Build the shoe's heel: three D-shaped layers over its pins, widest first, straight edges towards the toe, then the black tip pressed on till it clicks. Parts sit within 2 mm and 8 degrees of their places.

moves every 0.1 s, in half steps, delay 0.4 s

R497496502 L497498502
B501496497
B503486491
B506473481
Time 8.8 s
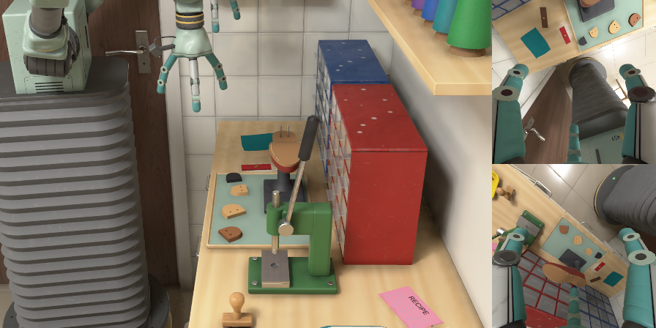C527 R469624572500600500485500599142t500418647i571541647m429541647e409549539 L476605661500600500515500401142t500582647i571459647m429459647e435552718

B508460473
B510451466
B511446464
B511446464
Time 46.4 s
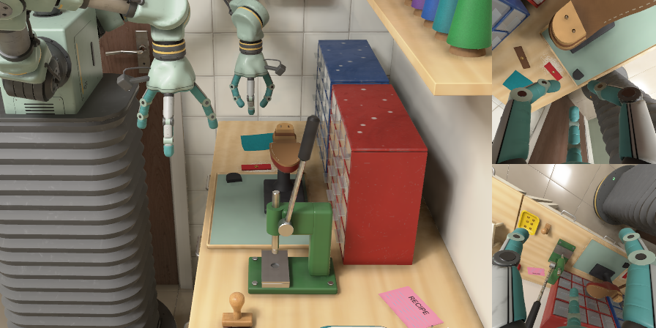C527 R464624520500600500502500600142t500418647i571541647m429541647e399549497 L499658638501600502495502400049t500533646i528484646m471484646e468578694

L489658506498504501500
L495648504498504501500
L497622502
L497594502e511564482
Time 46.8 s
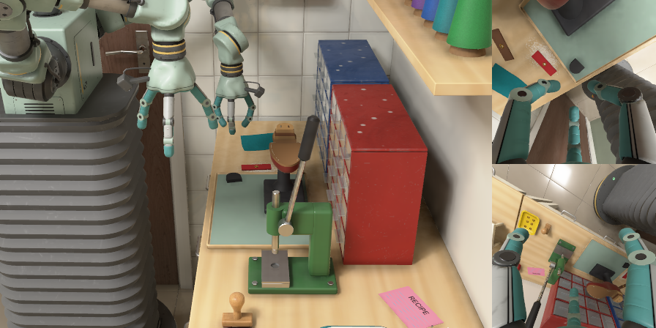C527 R464624519500600500503500600142t500418647i571541647m429541647e399549497 L489677643501600501492501400049t500533646i528484646m471484646e468586703

L497560502499502498500
L498532501
hold
hold
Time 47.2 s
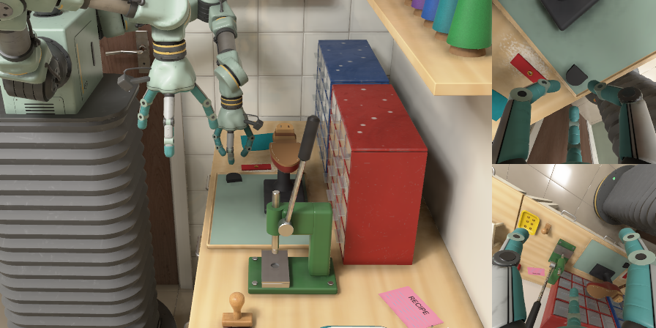C527 R464624519500600500502500600142t500418647i571541647m429541647e399549497 L488700643500600501490501400049t500533646i528484646m471484646e471602701

hold
hold
hold
hold
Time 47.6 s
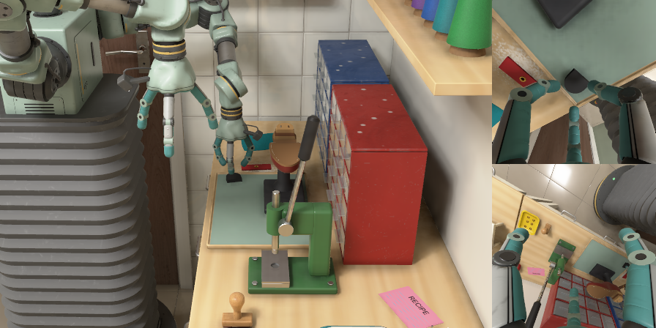C527 R464624519500600500502500600142t500418647i571541647m429541647e399549497 L488706643500600501489501401049t500533646i528484646m471484646e472607699

L497510500498496501500
L498522497498492501500
L499532496
L500536497500492500500
L500534500
L498530501
L498520501
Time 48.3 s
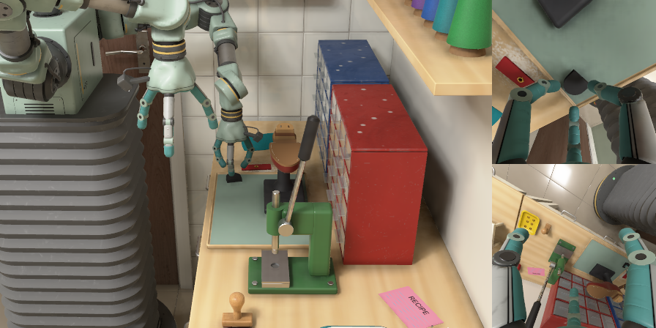C527 R464624519500600500502500600142t500418647i571541647m429541647e399549497 L488707643500600500492500400049t500533646i528484646m471484646e472608699

hold
hold
hold
Lt500496500i496502500m504502500
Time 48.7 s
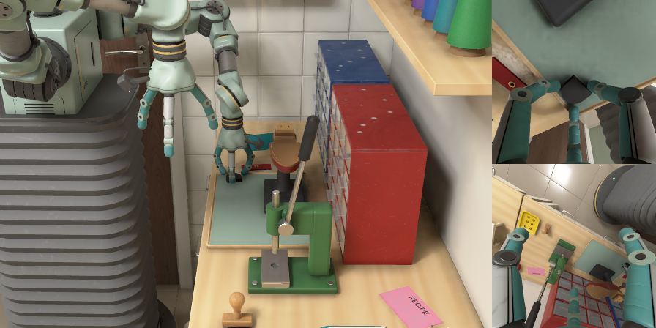C527 R464624519500600500502500600142t500418647i571541647m429541647e399549497 L488713642500600500494500400049t500533646i528484646m471484646e472613698

hold
Lt500496500
Lt500496500i496502500m504502500
Lt500496500i497502500
Lt500496500i497502500m504502500
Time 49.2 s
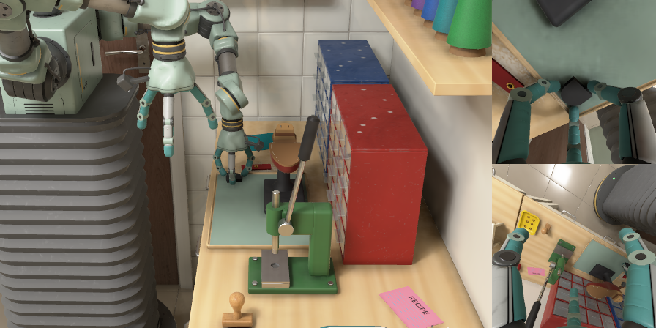C527 R464624519500600500502500600142t500418647i571541647m429541647e399549497 L488714642500600500494500400049t500532646i528484646m471484646e473614697

Lt500495498i493504497m507504497
Lt500483493i478513489m522513489
Lt500473485i466520477m534520477
Lt500470484i464521475m536521475
L497490502t500471484
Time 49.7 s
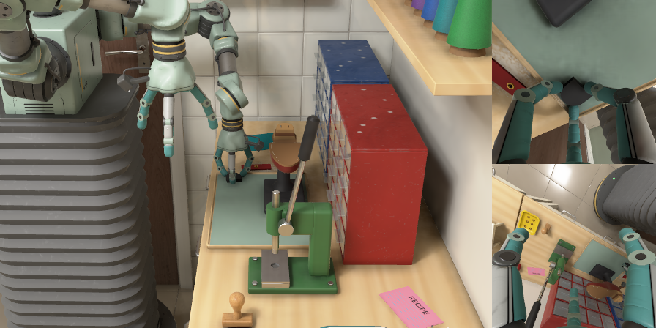C527 R464624519500600500502500600142t500418647i571541647m429541647e399549497 L488713642500600500494500400040t500527647i524486647m475485647e473613697

L497470502
L497442502500502500500i464519475m534521476
L498410501500504500500
L498378501500508500500
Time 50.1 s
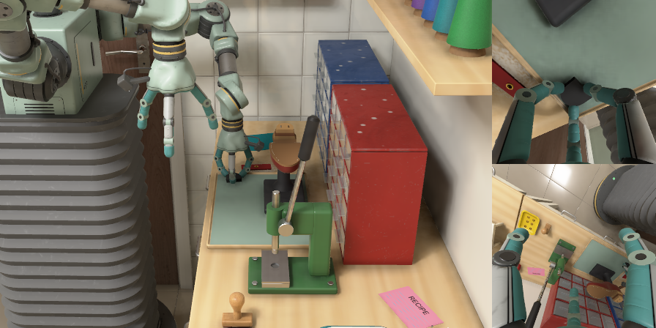C527 R464624519500600500503500600142t500418647i571541647m429541647e399549497 L488714642500600500494500400035t500525645i523487645m477486645e472614697

L498350501500510500500
L498330501500512500500
L498320501500512500500
L510320497500514500500
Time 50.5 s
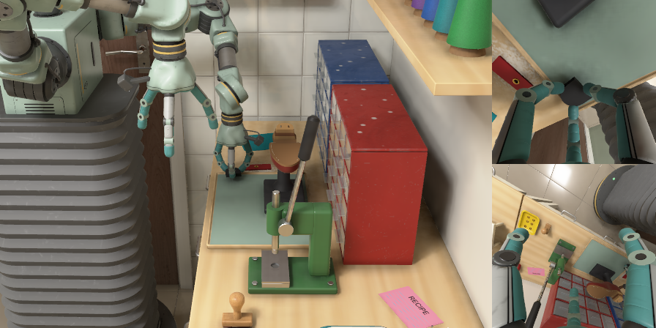C527 R464624519500600500502500600142t500418647i571541647m429541647e399549497 L488708642500600500494500400035t500525645i523487645m478486645e472609699

L530326487500514500500
L565346474500516500500
L601378458501516502500
L627418446501516502500
